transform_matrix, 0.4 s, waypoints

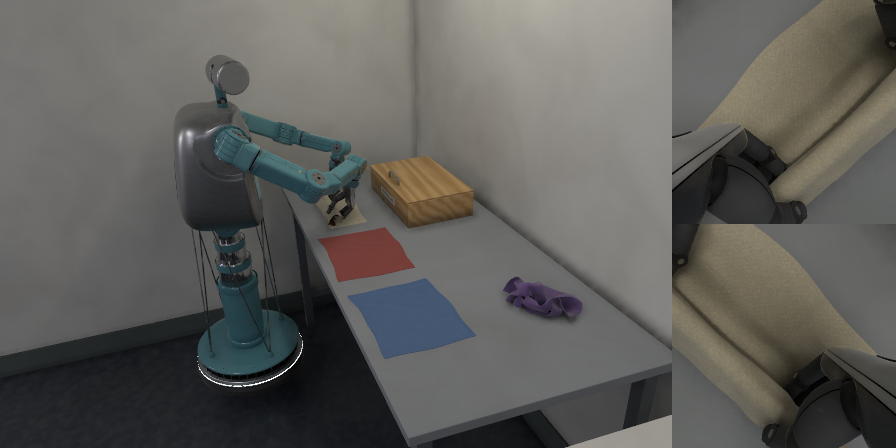R 411 -91 32, -85 -2 -52, 52 1 -85, 8, tips 15 35 124, 21 59 125, 4 56 126. L 412 99 32, -85 -1 -52, -52 -1 85, 11, tips 16 -33 124, 21 -59 125, 4 -59 125. Base. Camera -16 -2028 963, 20 87 -44, 96 -26 -8
right matrix: -0.019 0.523 -0.852 0.411 1.000 0.010 -0.016 -0.091 0.000 -0.852 -0.523 0.032; gripper: 0.008; thumb: 0.015 0.035 0.124; index: 0.021 0.059 0.125; middle: 0.004 0.056 0.126
left matrix: 0.014 -0.519 -0.855 0.412 -1.000 -0.006 -0.013 0.099 0.002 0.855 -0.519 0.032; gripper: 0.011; thumb: 0.016 -0.033 0.124; index: 0.021 -0.059 0.125; middle: 0.004 -0.059 0.125
base: 0.000 0.000 0.000

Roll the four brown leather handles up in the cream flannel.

right matrix: -0.018 0.418 -0.908 0.410 1.000 0.004 -0.018 -0.091 -0.004 -0.908 -0.418 0.033; middle: 0.004 0.057 0.125
left matrix: 0.015 -0.421 -0.907 0.411 -1.000 -0.005 -0.015 0.100 0.001 0.907 -0.421 0.034; thumb: 0.015 -0.033 0.124
